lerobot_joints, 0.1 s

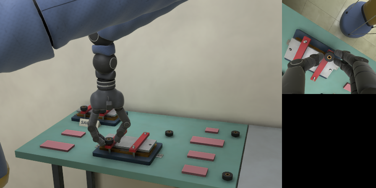R joints 108 18 -116 125 -64 3 48, 560 6 874, 0 0 -100, -82 57 0, 31, tips 0 -27 176, 15 26 178, -15 26 178. Torso joints 665. Base. Camera -56 -875 1376, 62 72 -31, 75 -66 -2
{"j1.pos": 107.9, "j2.pos": 17.7, "j3.pos": -116.3, "j4.pos": 124.6, "j5.pos": -63.8, "j6.pos": 2.7, "j7.pos": 48.0, "grip.pos": 20, "thumb_x.pos": 0.0, "thumb_y.pos": -27.4, "thumb_z.pos": 176.4, "index_x.pos": 15.2, "index_y.pos": 25.8, "index_z.pos": 178.3, "middle_x.pos": -15.2, "middle_y.pos": 25.8, "middle_z.pos": 177.9, "t1.pos": 664.9, "forward.pos": 0.0, "left.pos": 0.0, "turn_left.pos": 0.0}

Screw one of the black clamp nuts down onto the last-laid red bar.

{"j1.pos": 109.2, "j2.pos": 17.1, "j3.pos": -117.8, "j4.pos": 124.6, "j5.pos": -62.1, "j6.pos": 3.1, "j7.pos": 23.6, "grip.pos": 21, "thumb_x.pos": 0.0, "thumb_y.pos": -27.6, "thumb_z.pos": 176.3, "index_x.pos": 15.2, "index_y.pos": 26.0, "index_z.pos": 178.2, "middle_x.pos": -15.2, "middle_y.pos": 26.0, "middle_z.pos": 177.8, "t1.pos": 665.0, "forward.pos": 0.0, "left.pos": 0.0, "turn_left.pos": 0.0}
